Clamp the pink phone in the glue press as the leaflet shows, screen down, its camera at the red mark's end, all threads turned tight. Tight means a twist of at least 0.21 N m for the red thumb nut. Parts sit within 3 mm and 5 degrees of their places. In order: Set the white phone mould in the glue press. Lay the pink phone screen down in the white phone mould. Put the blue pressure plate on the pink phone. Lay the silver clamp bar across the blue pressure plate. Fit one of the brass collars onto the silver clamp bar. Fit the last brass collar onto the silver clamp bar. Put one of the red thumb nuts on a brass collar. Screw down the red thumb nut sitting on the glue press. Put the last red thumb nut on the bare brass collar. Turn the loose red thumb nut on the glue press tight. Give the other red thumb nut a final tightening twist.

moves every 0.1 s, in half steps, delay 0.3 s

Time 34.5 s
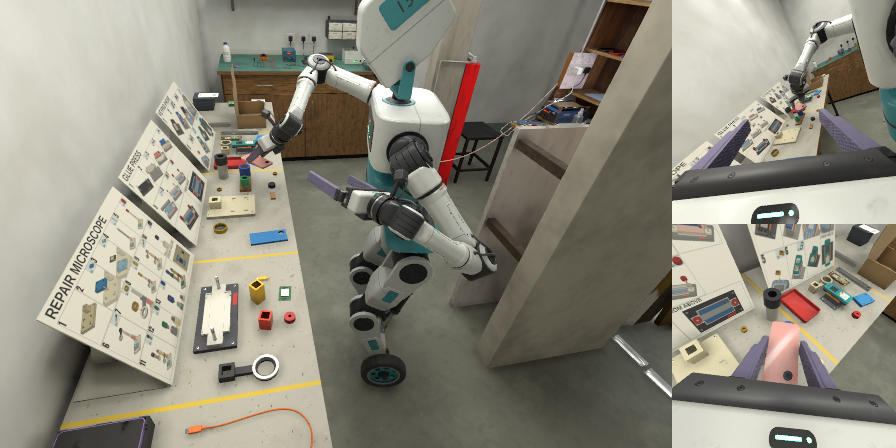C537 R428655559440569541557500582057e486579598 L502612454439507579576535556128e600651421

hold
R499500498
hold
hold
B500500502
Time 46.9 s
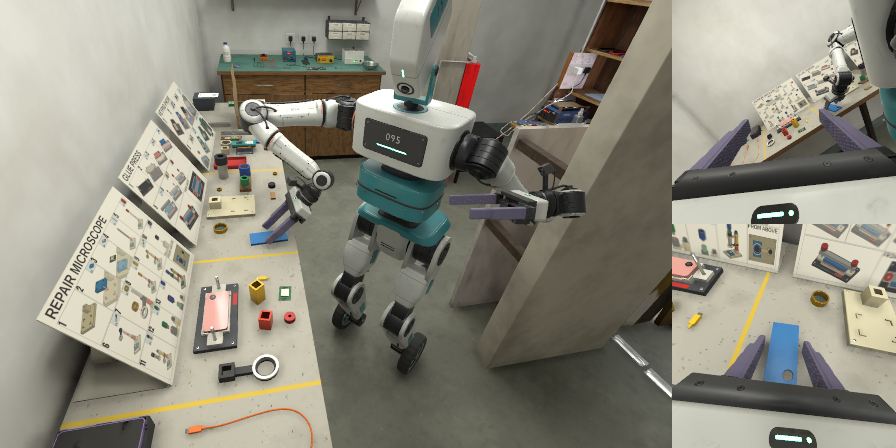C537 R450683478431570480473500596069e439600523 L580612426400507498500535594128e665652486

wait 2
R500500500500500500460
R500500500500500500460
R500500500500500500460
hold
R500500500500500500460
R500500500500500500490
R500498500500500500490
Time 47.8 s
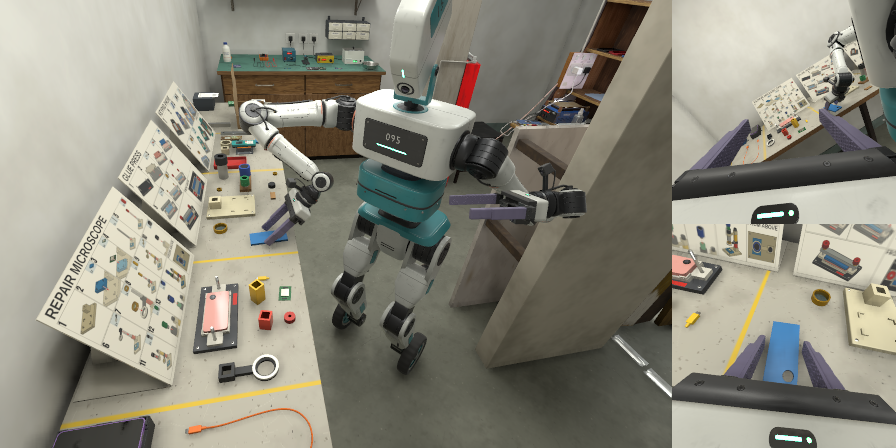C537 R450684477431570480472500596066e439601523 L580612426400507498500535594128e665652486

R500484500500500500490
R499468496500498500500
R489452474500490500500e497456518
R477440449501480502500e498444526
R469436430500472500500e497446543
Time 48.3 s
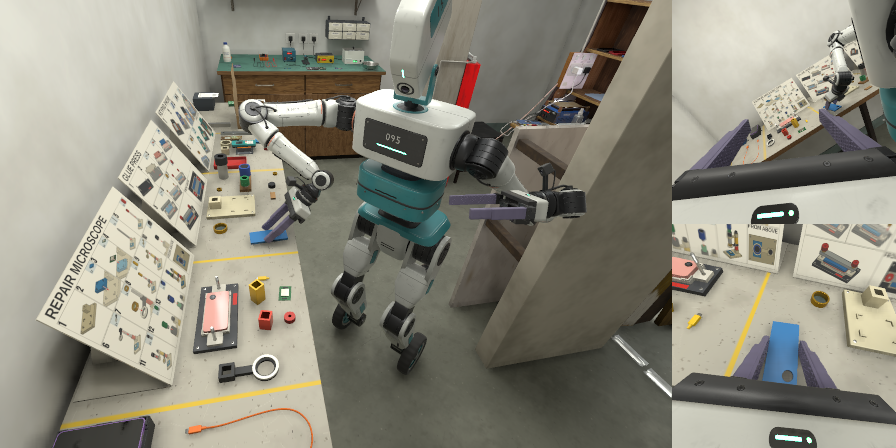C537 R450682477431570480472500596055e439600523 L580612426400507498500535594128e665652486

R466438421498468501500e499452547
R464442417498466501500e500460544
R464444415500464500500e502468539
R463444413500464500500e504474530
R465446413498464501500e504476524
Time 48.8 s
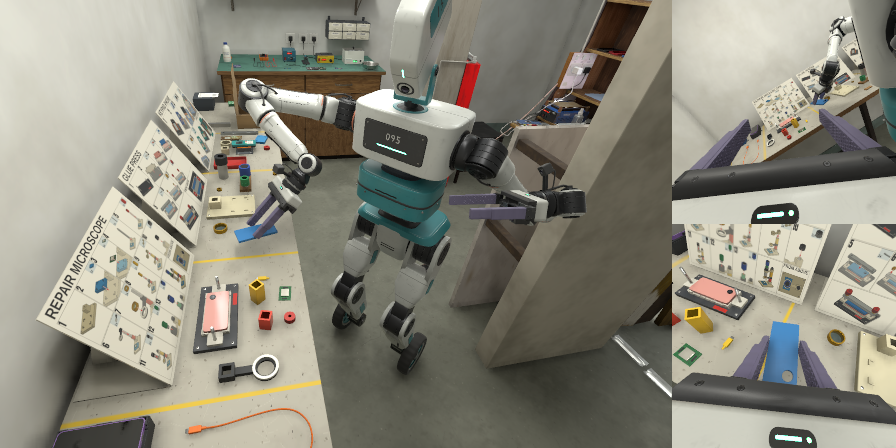C537 R443666460438570465451500587055e438587532 L580612426400507498500535594128e665652486

R467448412498464501500
R466452410498464501500
R468458407498464501500
R469462407500464500500e507486470
R473468404500464500500e511486456
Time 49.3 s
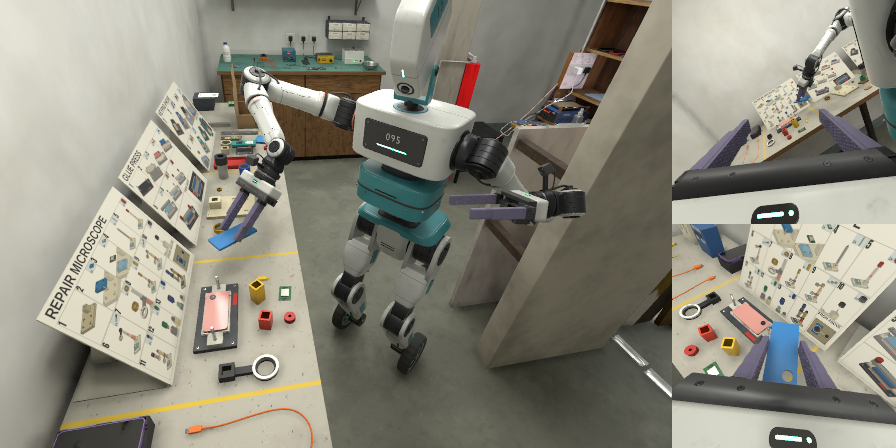C537 R433651436453570446424500565055e439579539 L580612426400507498500535594128e665652486

R474472401498464501500
R477482404498464501500
R482490407498464501500
R490504419500464500500
R500520435500464500500
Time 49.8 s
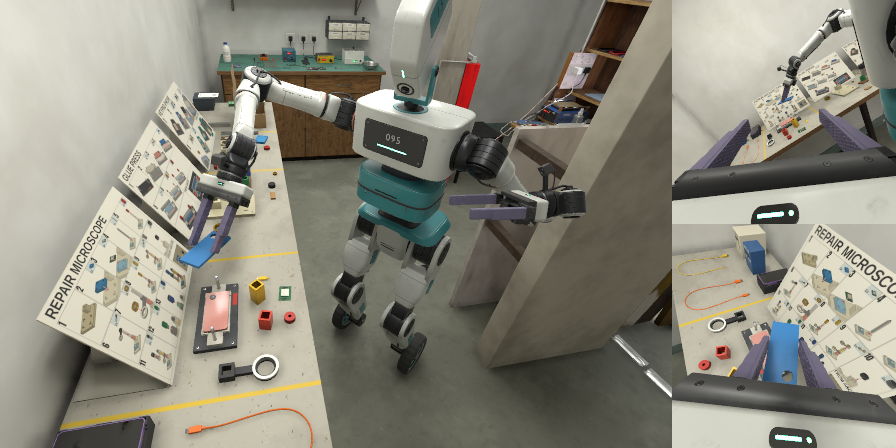C537 R425641409474570433407500536055e442577529 L580612426400507497500535594128e666652485

R513544458498464501500
R525564481498464501500
R536580501500464500500
R542590513500466500500
R532588513500478500500
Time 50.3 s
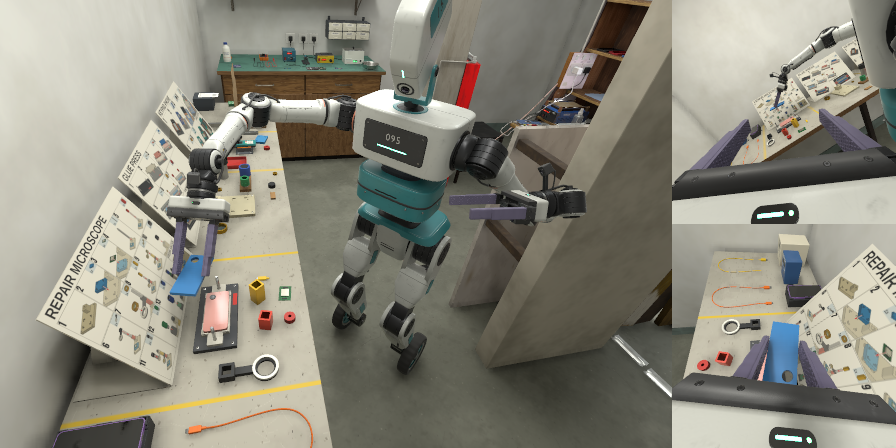C537 R425646392499569428400500502055e443591514 L580612426400507497500535594128e666652485

R516578510500488500500
R508556504
R503534501
R500514500
hold
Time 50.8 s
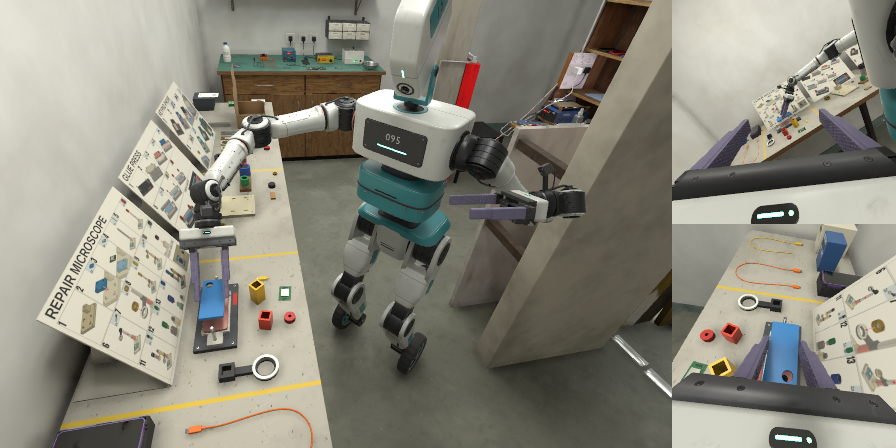C537 R433669394515569430402500480055e443608513 L580612426400507498500535594128e666652485

hold
hold
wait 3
R502512499
R504522499
R502524499
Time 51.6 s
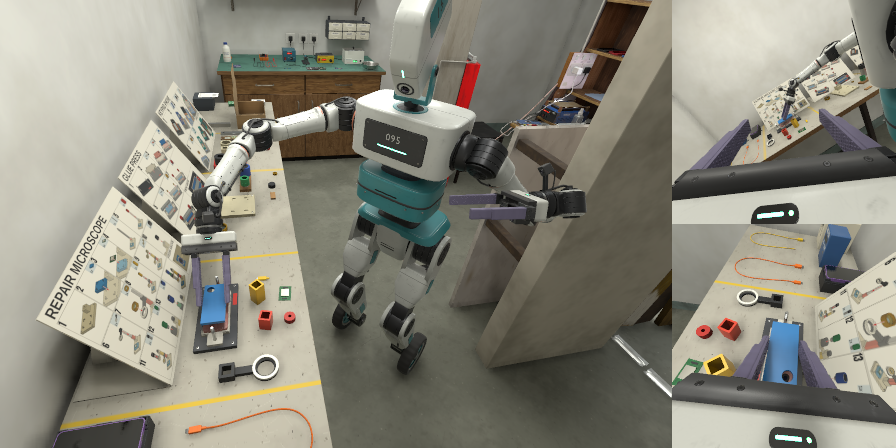C537 R433672394514569430402500480055e444610512 L580612426400507498500535594128e666652485

R500518500502500499500
R500512500
R500506500
hold
hold
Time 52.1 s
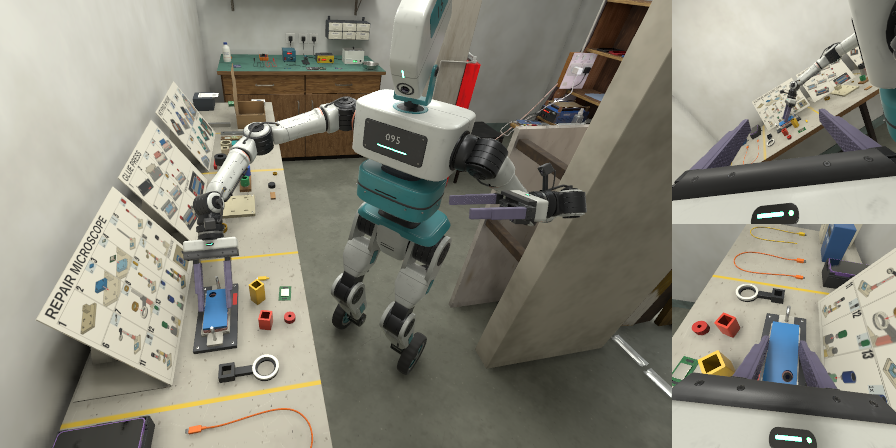C537 R433677394515570430402500480055e444613511 L580612426400507498500535594128e666652485

hold
hold
hold
R500502500500500500516
hold
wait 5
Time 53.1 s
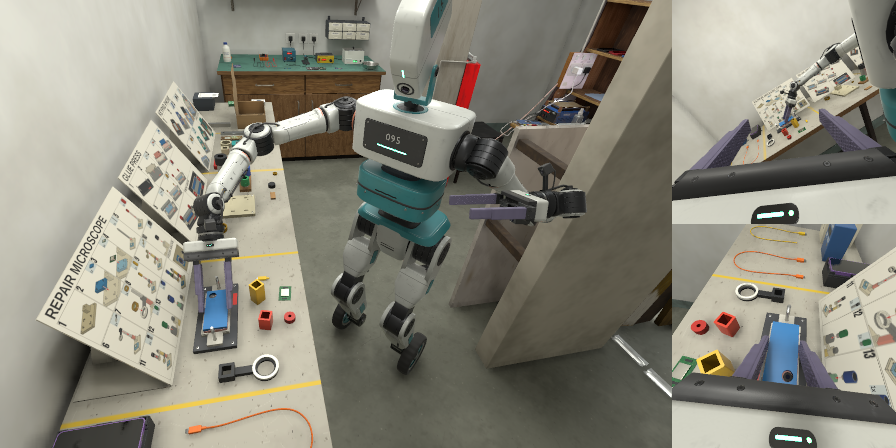C537 R433677394515570430402500479065e445613511 L580612426400507498500535594128e666652485

hold
R500484500
R499466503
R489450523500498500500
R474440544498498501492
R464438562496496499500
R459444574497496499486e477474571
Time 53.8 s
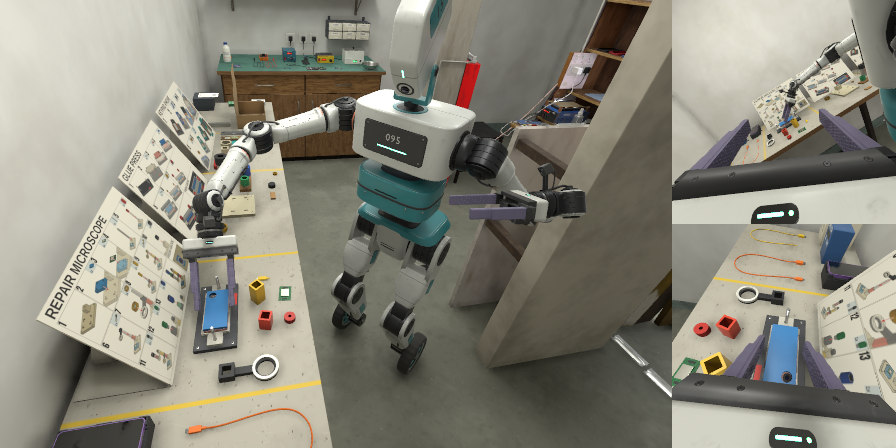C537 R433674394515570430402500480071e444611512 L580612426400507498500535594128e666652485

R458450579497496499500e481476576
R459452581496496499500 Le501502497
R457456581497496497500
R453454581497496497490
R453460583497496499500
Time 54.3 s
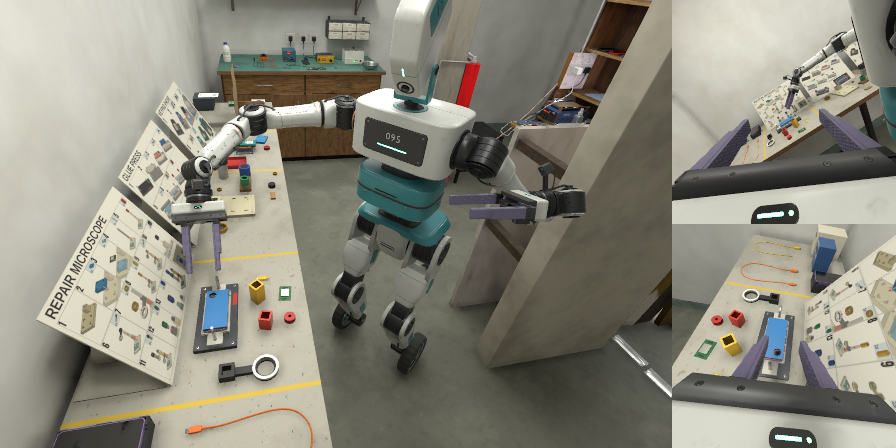C537 R423658411516568428403499477057e437604530 L580612426400507498500535594128e665652485

R455458582496496499495
R456460584497496499500
R455464582497496499495
R459470574497496499500
R464478564497496499500
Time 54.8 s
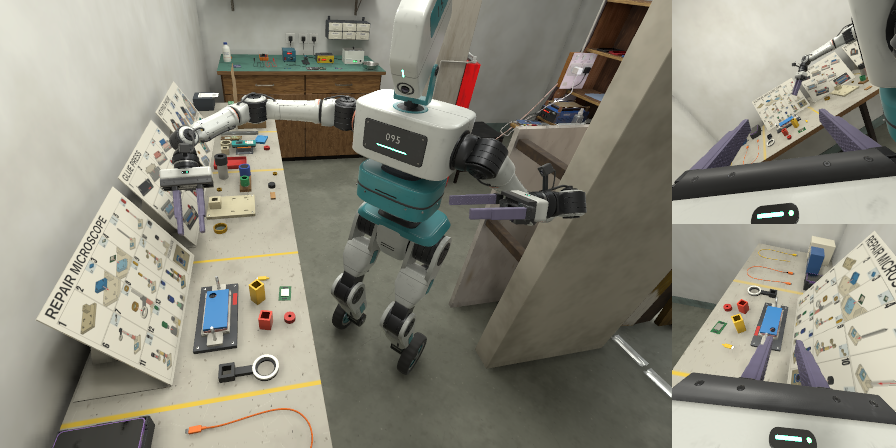C537 R411645434520565426403500474042e436601548 L580612426400507498500535594128e665652486

R475484546
R484492528
R493496511
hold
hold
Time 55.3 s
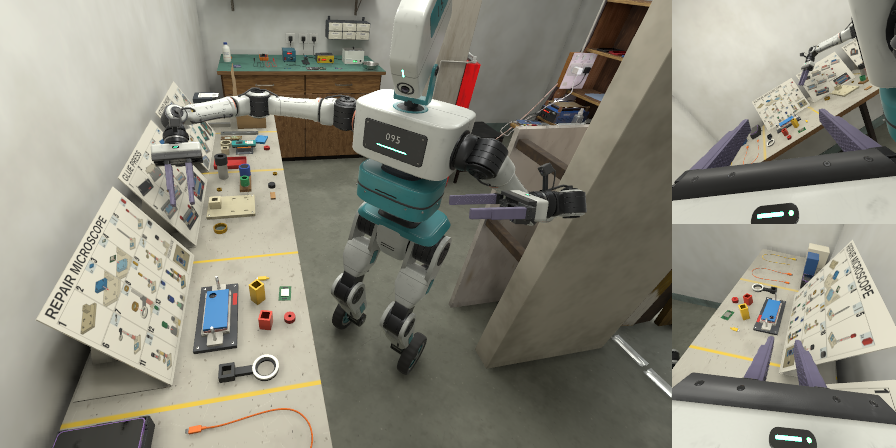C537 R400638453522563426404500471037e437601558 L580612426400507498500535594128e665652486

hold
R500500500 B500500496
B500500489
B500500481
B500500473
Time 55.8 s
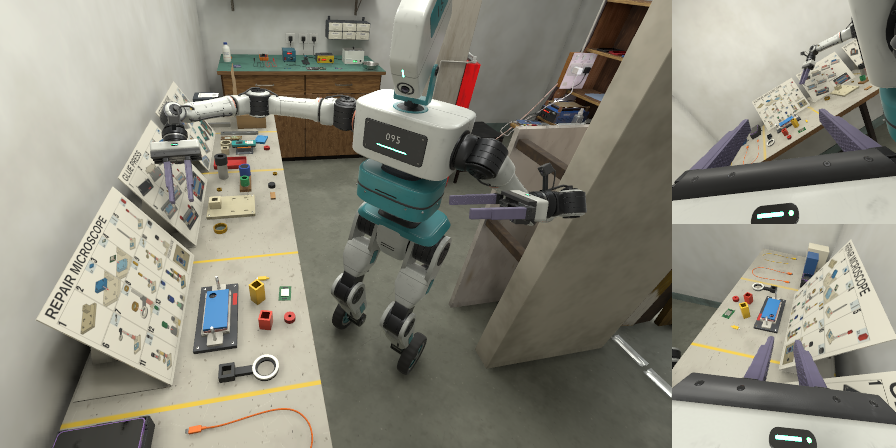C537 R399637455522563426404500471037e437600558 L580612426400507498500535594128e665652486

R499500503 L498500501 B500500466
B500500459
B500500453
R501500502 B500500447
B500500441
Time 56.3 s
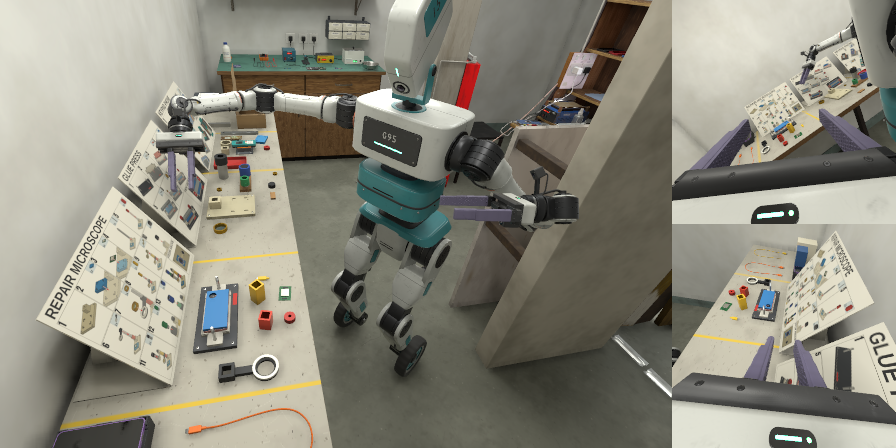C537 R394637472515563424402500481037e441600569 L571612425401507508509535593128e662652478

B500500435
B500500431
B500500428
R501500502 L500500500 B500500425
B500500422
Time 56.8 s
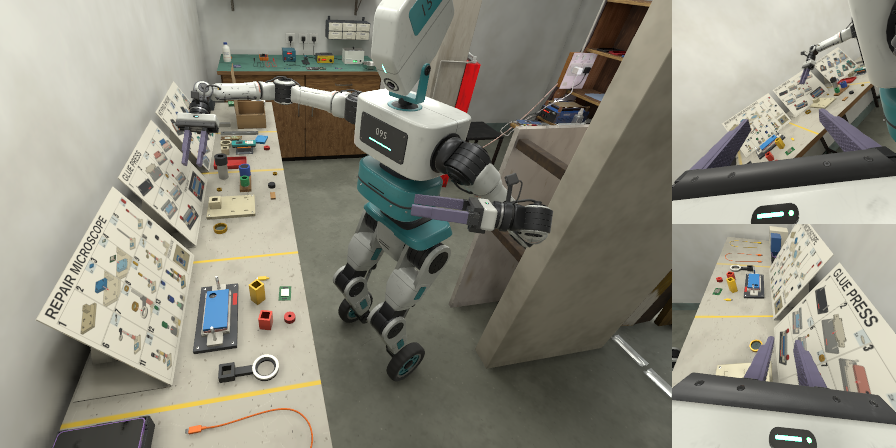C537 R388637513497563422400500503037e455600596 L550612427405507530530535589128e652652458

B500500420
B500500419
L500500500 B500500419
L500500500500500500500 B500500420
B500500422
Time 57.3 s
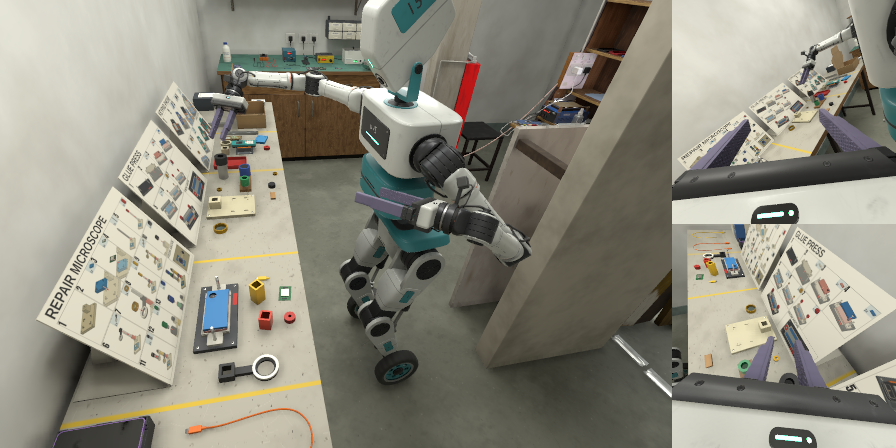C537 R395637567474563427406500533037e483600626 L524612437418507557556535576128e631652436

B500500423
B500500426
B500500430
B500500434
B500500438
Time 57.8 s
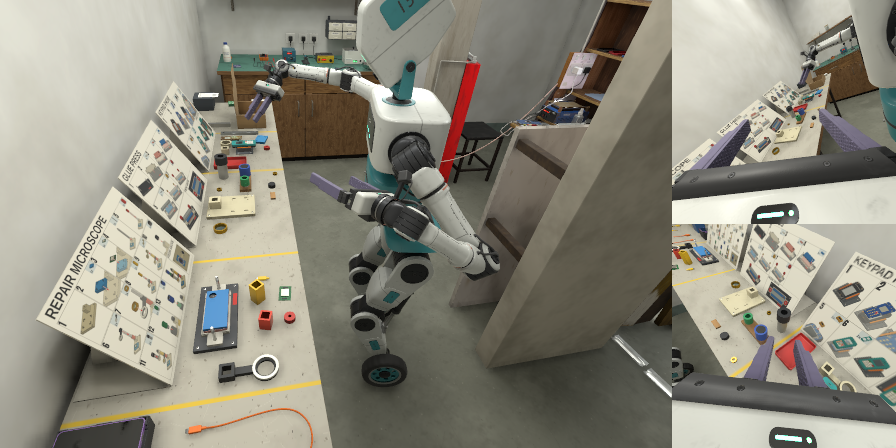C537 R418637618453563438420500560037e520600647 L501612455439507579576534555128e603652421

B500500444
R497500499 B500500450
B500500457
B500500463
B500500470
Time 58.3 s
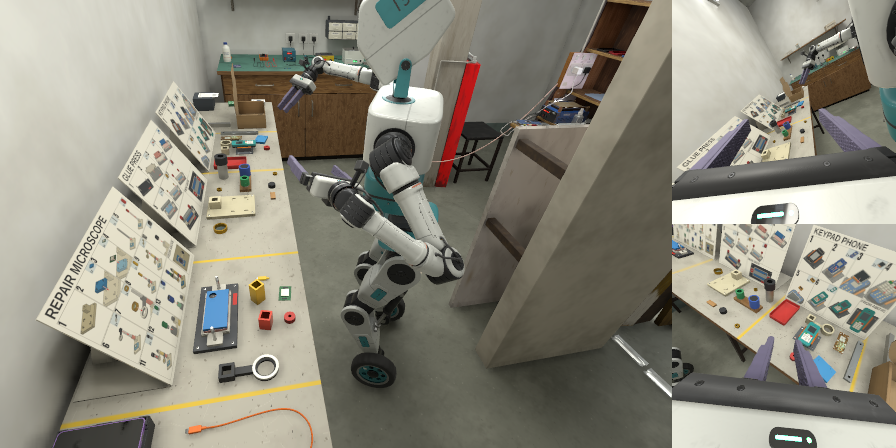C537 R447637651440563451437500578037e554600655 L488612473460507591587535535128e578652416

R499500498 L501500497 B500500478
B500500486
R497500499 B500500493
B505500498
B518500501
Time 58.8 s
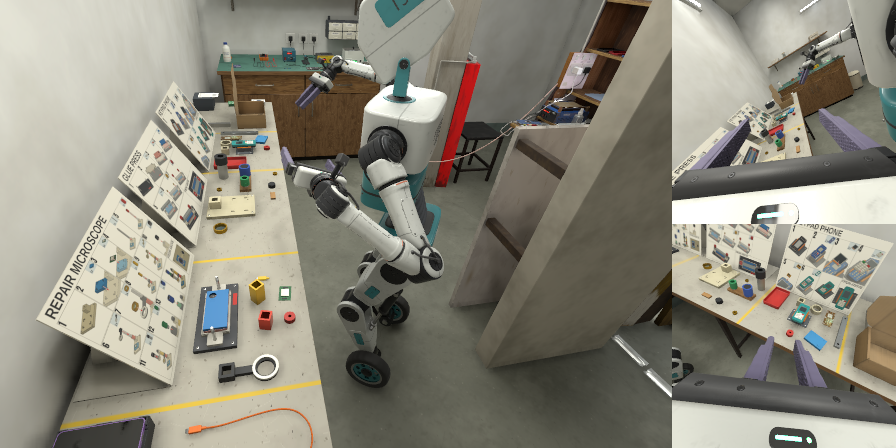C537 R463637664434563458447500584037e572600655 L484612482471507596591535525128e564652416

B533500501
B546500500
B553500500
B555500500
B552500501
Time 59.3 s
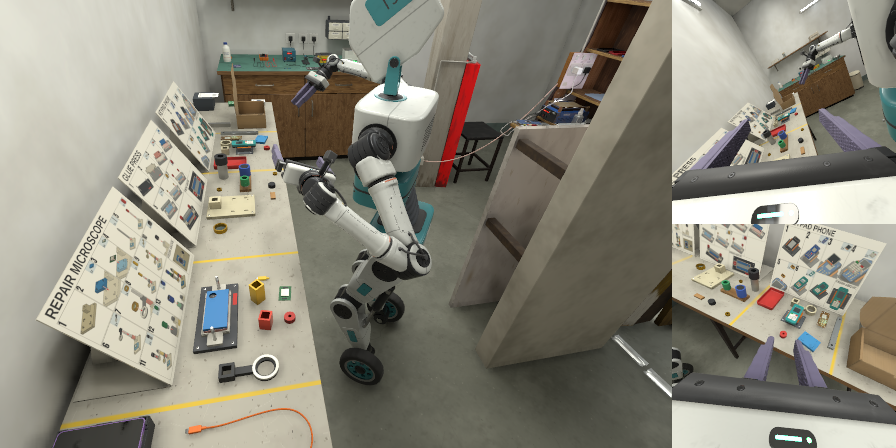C537 R455637669434563459447500585037e567600658 L474612486472507596591535524128e556652419

B544500501
B532500500
B517500500
B504500504
B498500515
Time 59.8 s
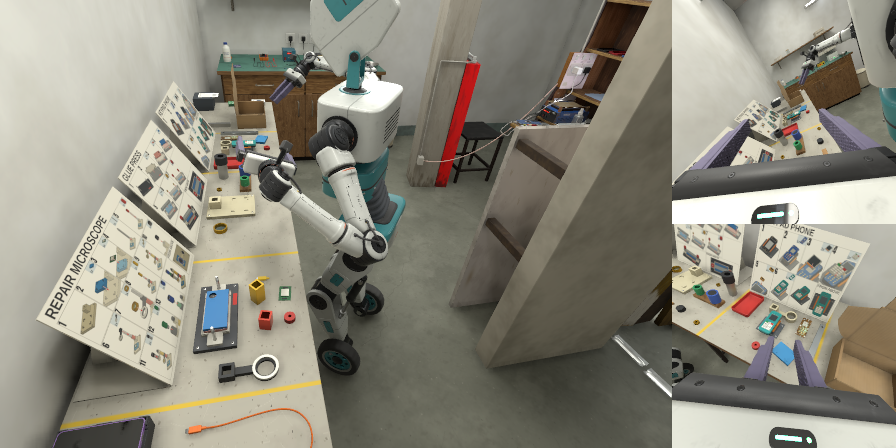C537 R428638679434563459447500585037e540600669 L448612497472507596591534524128e530652430

B498500531
R495502497500498500500 L499500498 B500500547
B501500558
R497500497 L499500498 B501500564
B500500567
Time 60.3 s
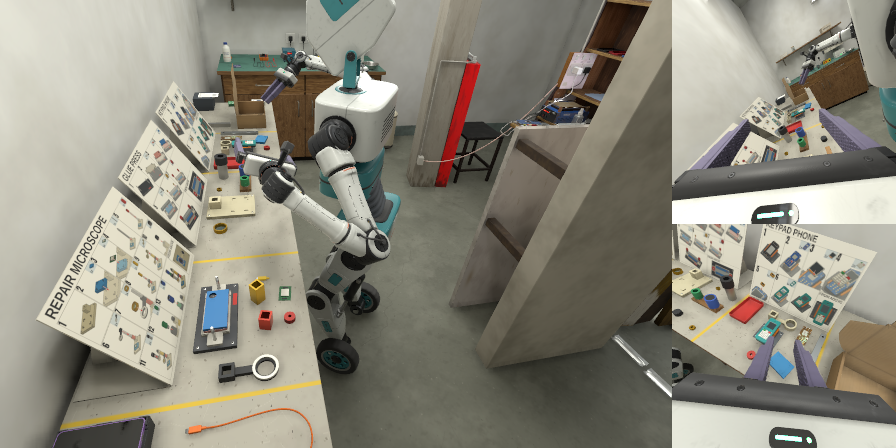C537 R417637673437563454441500581037e530600671 L449612492465507593589535530128e531652431

B500500565
B500500558
B501500548
B500500534
R501500502 B500500518
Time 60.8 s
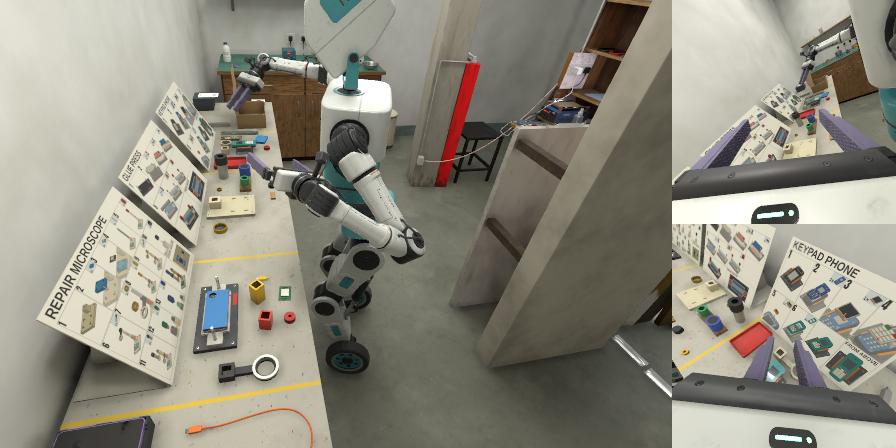C537 R386637640451563440422500563037e495601666 L462612473443507582578535552128e556652434

R503500503 L501500502
R504500505 L499500503
hold
hold
hold
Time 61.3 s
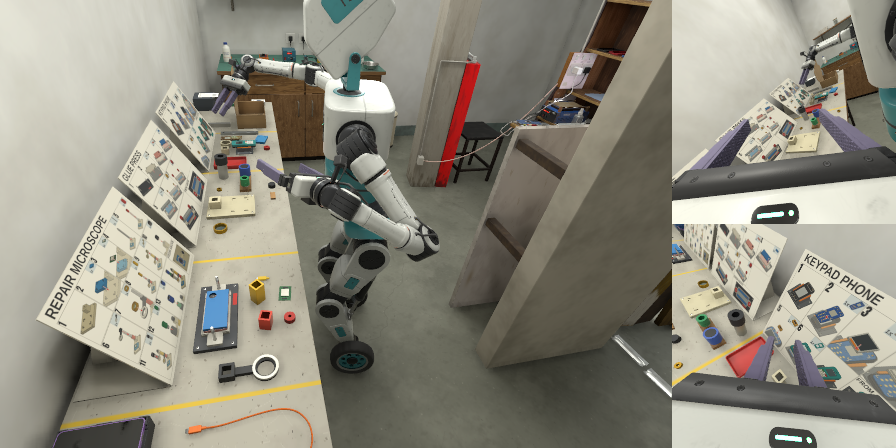C537 R377637627456563436417500556037e481600661 L467612467436507577574535558128e567652438

R502506514
R507514534
R511526560500502500500
R512536580500508500500
R513544592500516500500
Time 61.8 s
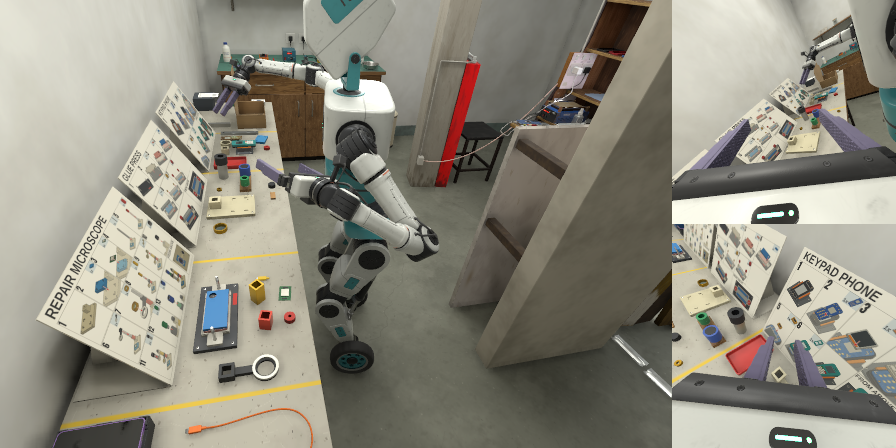C537 R378638629456563436417500556037e481601661 L467612467436507577574534558128e566652437

R513548597500524500500
R511552597500530500500
R511552597500534500500
R510550594500538500500
R510548589502538499500
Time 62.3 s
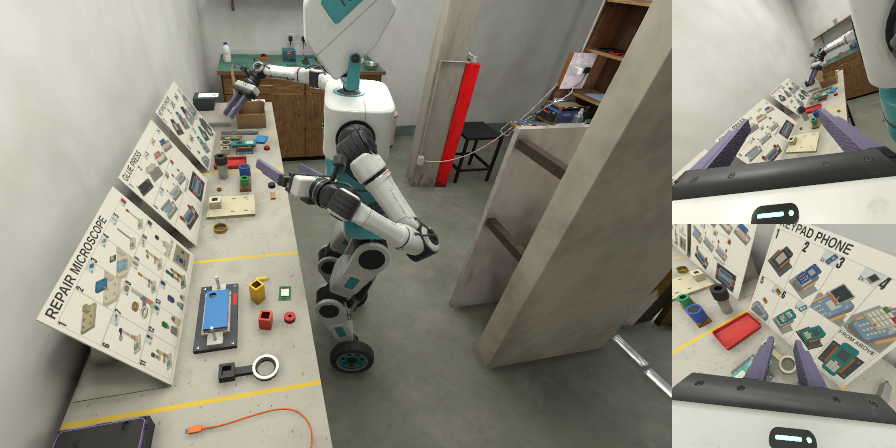C537 R381650653448563443426500568037e485604663 L467612467436507577574535558128e566652437

R510548581502538499500
R508546575500538500500
R506542570500538500500
R506540563502536499500
R505538555502532499500
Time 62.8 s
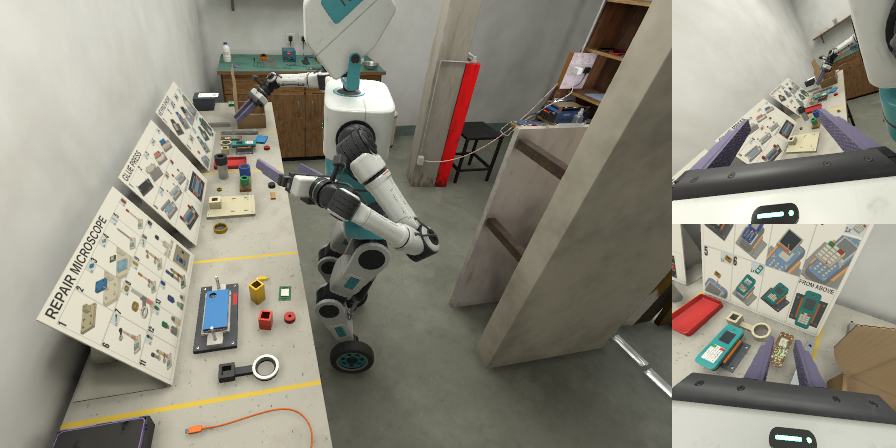C537 R384664678431563465455500589037e495608667 L467612467436507577574535558128e566652437

R502538544500528500500
R495532525501518502500
R491526505
R493514498
R497504499
